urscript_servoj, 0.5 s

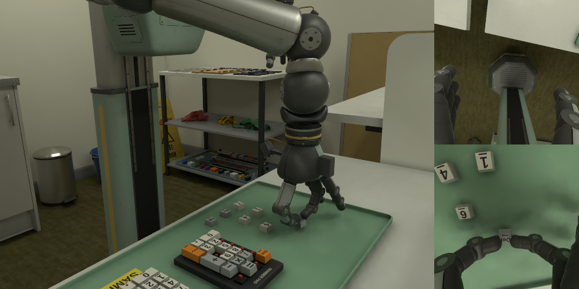R joints 80 37 -102 67 -69 0 48, 611 -309 19, 1 2 -100, 30 95 3, 10, tips 0 -15 129, 23 95 136, 0 12 130, -23 95 136. L joints 127 27 -110 128 -68 24 -81, 400 96 276, 0 0 -100, 0 -100 0, 126, tips 0 76 145, 23 -74 147, 0 -74 147, -23 -74 147. Torso joints 705. Base. Camera 799 -882 327, -51 81 -27, 85 53 -2
servoj([1.4033, 0.6531, -1.7783, 1.1703, -1.2105, 0.0076, 0.8320]) # right
rq_move(236) # right
set_thumb([0.000, -0.015, 0.129]) # right
set_index([0.023, 0.095, 0.136]) # right
set_middle([0.000, 0.012, 0.130]) # right
set_ring([-0.023, 0.095, 0.136]) # right
servoj([2.2120, 0.4783, -1.9250, 2.2290, -1.1902, 0.4187, -1.4109]) # left
rq_move(0) # left
set_thumb([0.000, 0.076, 0.145]) # left
set_index([0.023, -0.074, 0.147]) # left
set_middle([0.000, -0.074, 0.147]) # left
set_ring([-0.023, -0.074, 0.147]) # left
set_torso([0.705])
set_base([0.000, 0.000, 0.0000])

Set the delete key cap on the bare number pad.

servoj([1.4814, 0.7809, -1.8374, 1.1481, -1.2230, 0.0916, 0.6117]) # right
rq_move(255) # right
set_thumb([0.000, -0.011, 0.127]) # right
set_index([0.023, 0.086, 0.141]) # right
set_middle([0.000, 0.008, 0.128]) # right
set_ring([-0.023, 0.087, 0.141]) # right
servoj([2.2114, 0.4782, -1.9257, 2.2284, -1.1900, 0.4180, -1.4117]) # left
set_base([0.000, 0.000, -0.0002])
